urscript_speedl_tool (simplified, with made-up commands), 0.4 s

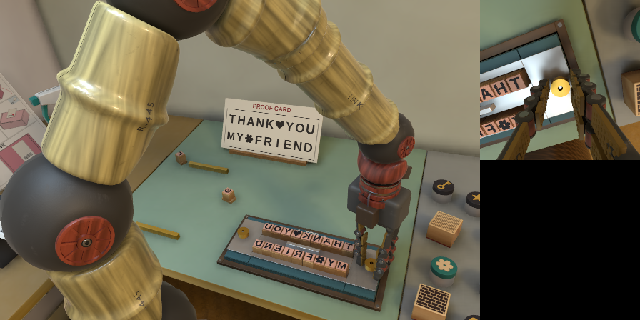R 179 630 528, 0 100 0, 74 0 -67, 28. Base. Camera 675, -7 57 82, 99 11 0

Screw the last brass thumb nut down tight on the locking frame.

speedl(in_tool([0.001, 0.000, -0.023, 0.00, 0.00, 0.00]), a=5)
rq_move(197)
set_base([0.000, 0.000, 0.000])
